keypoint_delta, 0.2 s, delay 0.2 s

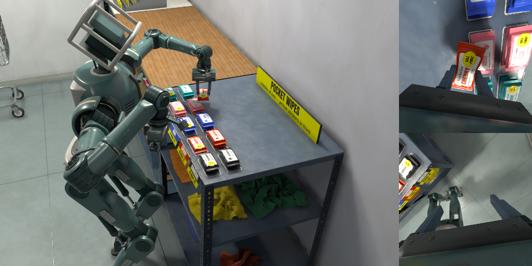R -123 815 1021, -1 100 0, -14 0 -99, 110. L 27 989 1722, 0 100 0, -100 0 2, 44. Base. Camera 1065, 0 58 81, 100 -1 0

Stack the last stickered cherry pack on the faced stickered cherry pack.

R500501500500499500500499500 L491500376503500491493501508 B500500500
